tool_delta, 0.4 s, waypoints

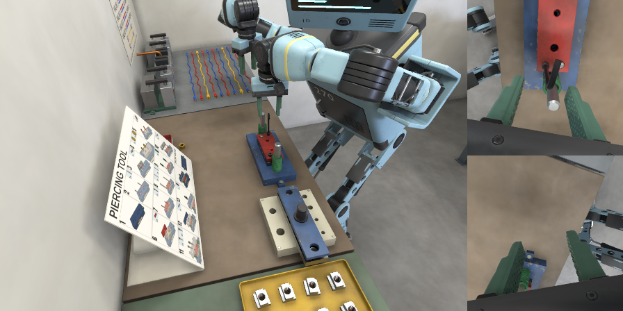R 25 465 1032, 0 100 -1, 75 0 66, 50. L 84 520 802, 0 100 0, -100 0 -2, 49. Camera 681, -5 66 75, 100 7 0

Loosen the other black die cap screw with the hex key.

R500500500 L504500502500501503460
